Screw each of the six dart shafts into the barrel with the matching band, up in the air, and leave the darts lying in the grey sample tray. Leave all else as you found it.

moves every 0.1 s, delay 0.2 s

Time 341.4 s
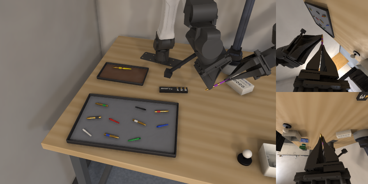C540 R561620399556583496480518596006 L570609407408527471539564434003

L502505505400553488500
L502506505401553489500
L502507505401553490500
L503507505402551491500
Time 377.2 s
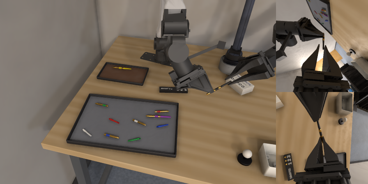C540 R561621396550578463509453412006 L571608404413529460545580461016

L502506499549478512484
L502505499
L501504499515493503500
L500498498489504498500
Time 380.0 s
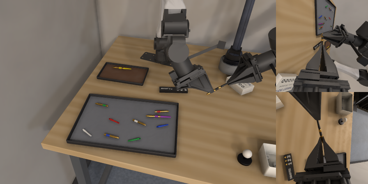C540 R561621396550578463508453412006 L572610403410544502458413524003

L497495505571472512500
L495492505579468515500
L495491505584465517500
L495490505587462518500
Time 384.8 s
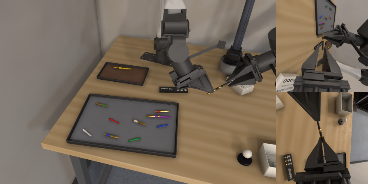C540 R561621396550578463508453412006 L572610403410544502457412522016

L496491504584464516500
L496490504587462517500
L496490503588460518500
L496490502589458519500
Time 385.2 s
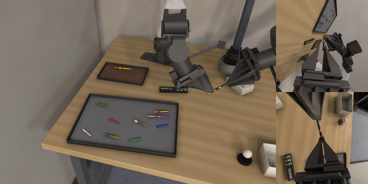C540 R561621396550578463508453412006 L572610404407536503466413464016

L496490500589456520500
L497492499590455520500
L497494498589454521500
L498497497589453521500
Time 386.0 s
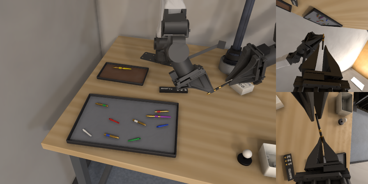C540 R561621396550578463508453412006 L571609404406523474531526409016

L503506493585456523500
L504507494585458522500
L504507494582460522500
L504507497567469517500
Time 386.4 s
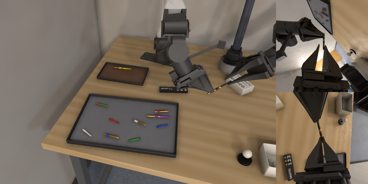C540 R561621396550578463508453412006 L571608404413529461544581461016

L503506499549478512484
hold
L501504500515494503500
L499499499489504498500
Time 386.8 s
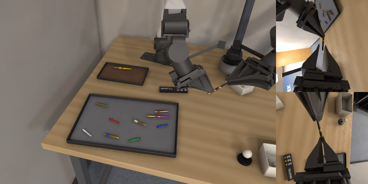C540 R561621396550578463508453412006 L571608403418538458533592520016

L498496499464514491500
L497495500442524486500
L497494502426533481500
L497494503416538479500
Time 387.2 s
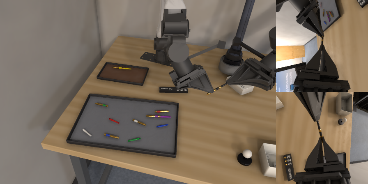C540 R561621396550578462508452412006 L571609403419541458529590532003

L498494503410542478500
L498495504406545478500
L498495504404547478500
L498496504402549479500
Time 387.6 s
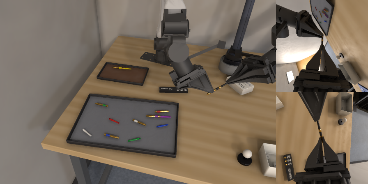C540 R562621396550578462508452412006 L571608403415533458544588480003

L498498505401551480500
L499502505401552480500
L500505505402553480500
L500507505402553481500
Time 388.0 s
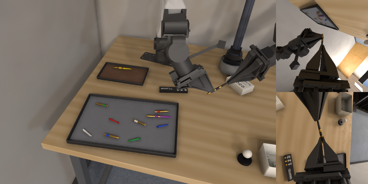C540 R562621396551578463508452412006 L571608404407523470537538415003

L500507505402552482500
L501508506402551483500
L501508505403550483500
L501508503403548483500
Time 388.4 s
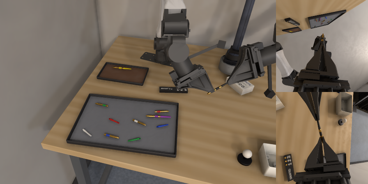C540 R562621396551578463508452412006 L572609404403524490500461408003

L502508501406544483500
L502507501424534485500
L502507500445524488500
hold
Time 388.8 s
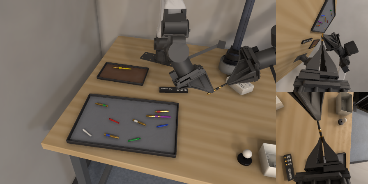C540 R562621396550578462508452412006 L572609403407536503464409477003

hold
L500502501508498500513
L498499503533488505500
L497498504555479509500
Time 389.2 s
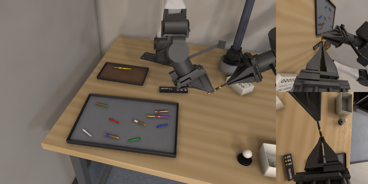C540 R562621396550578463508453412006 L572610403410544502458412524003

L496496505570472512500
L496493504579467515500
L496492504584464516500
L496491504586462517500
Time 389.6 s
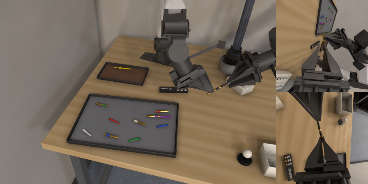C540 R562621396550578463508453412006 L572610403409541503459409497016

L496491503588460518500
L496490502589458519500
L496490500589457520500
L496490499590455521500
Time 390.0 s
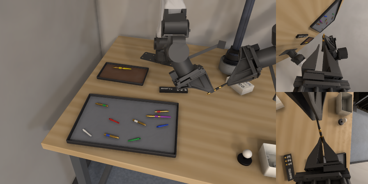C540 R562621396550578463508453412006 L572610404405530498479429433016

L497492498589454522500
L498495497589453522500
L499497495588452522500
L499498494587453523500
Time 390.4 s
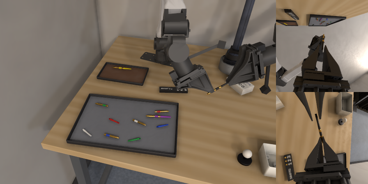C540 R562621396550578463508453412006 L572609404404524483515490402016

L499499493586453524500
L500502493585455524500
L501503493585456524500
L502505493585457524500
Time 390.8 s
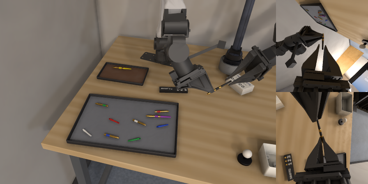C540 R562621396550578463508453412006 L571608404409525466542557430016

L503506494582460523500
L503507496567469518500
L502507498549478512484
L502506499
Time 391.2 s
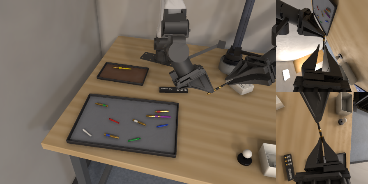C540 R562621396550578463508453412006 L571608403415533458541590487016

L501505500515494502500
L499498498489504498500
L498495498464514491500
L497495499442525485500
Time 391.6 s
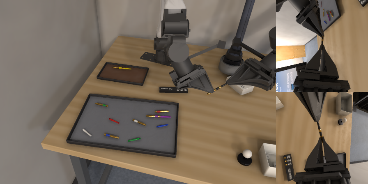C540 R562621396550578462508452413006 L571609403419542458527589536003

L496494501426533481500
L497494503416539478500
L497494504410542477500
L497494504406545477500
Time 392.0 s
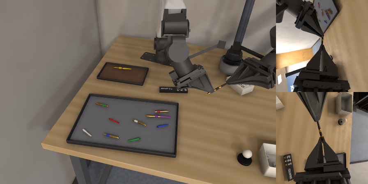C540 R562621396550578462508452412006 L571609403418537457538592507003

L497495504404547478500
L498496504402549478500
L498498505401551479500
L499502505401552479500
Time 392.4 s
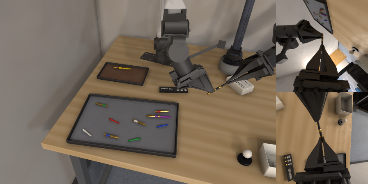C540 R562621396551578463508452412006 L571608403411527462545570444003

L500506506401553479500
L501507505402552480500
L501508505402551481500
L501508504403550482500
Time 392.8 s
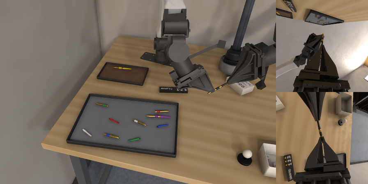C540 R562621396551577463508452412006 L571608404404522483515490402003

L501509504403549483500
L502508502403547482500
L503508500406543482500
L503507499423534485500
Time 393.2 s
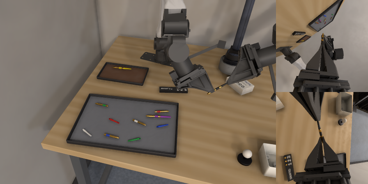C540 R562621396551578463508452412006 L571609404404529500477424439003

L503506498444523488500
hold
hold
L500501501508497500513
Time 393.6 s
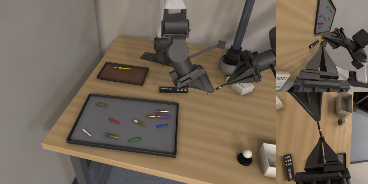C540 R562621396550578463508452412006 L572610403409541503459409510003

L499498502533488505500
L498497503555479509500
L497495504570472512500
L496492504579467515500
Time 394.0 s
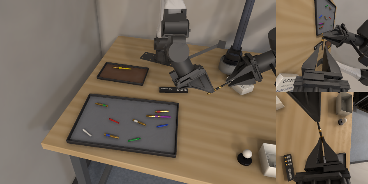C540 R562621396550578463508452412006 L572610403410544502457412522016

L496492504584464516500
L496491504586462517500
L496490503588460518500
L496490502589458519500
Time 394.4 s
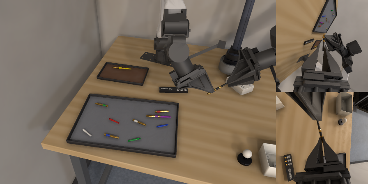C540 R562621396550578463508452412006 L572610403407536502466413464016

L496490500589456520500
L496491499589455521500
L496493498589454521500
L497496497589453522500
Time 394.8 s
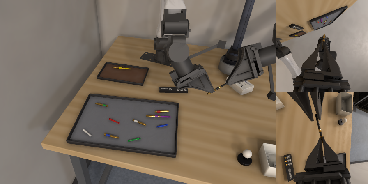C540 R562621396550578463508452412006 L572610404404526492496456410016

L499498496588452522500
L499499495587453523500
L500500494586454523500
L501503494585455523500
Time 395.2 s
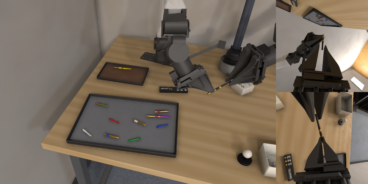C540 R562621396550578463508452412006 L571609404406523474532526409016

L502504493585457523500
L503505493585458524500
L503505494582460523500
L503505496567469518500
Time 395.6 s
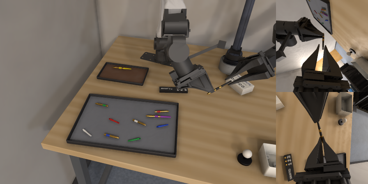C540 R562621396550578463508452412006 L571608403413529460545580460016

L503505499549478512484
L502504499
L501501499515493504500
L500498499489504498500
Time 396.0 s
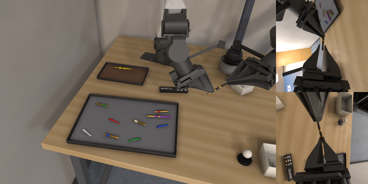C540 R562621396550578462508452413006 L571609403419540458532591525004

L498495498464514491500
L498494500442524485500
L497494502425533481500
L497494503415538478500
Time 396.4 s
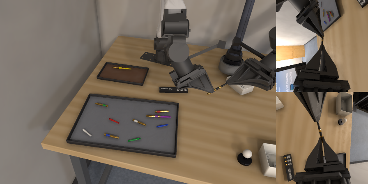C540 R562621396550578462508452413006 L571609403419542458528589536003

L497494503409542477500
L497494503406545478500
L498495503404547478500
L498496504402549479500
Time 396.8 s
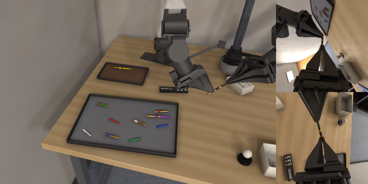C540 R562621396550578462508452413006 L571608403415533458544588480003

L498498504401550479500
L499502505401552479500
L499505505401553479500
L500507505401552480500
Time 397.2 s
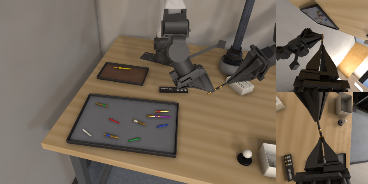C540 R562621396551577463508452413006 L571608404407523472534529410003

L500507505402552481500
L500508504402550482500
L501508504403549483500
L501507502403547482500
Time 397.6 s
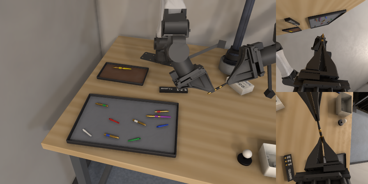C540 R562621396551577463508452413006 L571609404403525492495453412003

L502507500406543482500
L502506499423534485500
L502505498444524488500
L502505498
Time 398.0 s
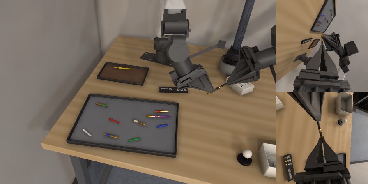C540 R562621396551578462508452413006 L571609403407536503464410477003

L502505499479508494500
hold
hold
L500501502516494501513
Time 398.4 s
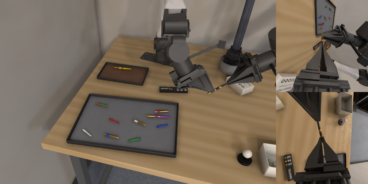C540 R562621396551578463508452412006 L572610403410543502458412522003

L498498504537487506500
L497497504557479509500
L497495505572472512500
L495492505580467515500
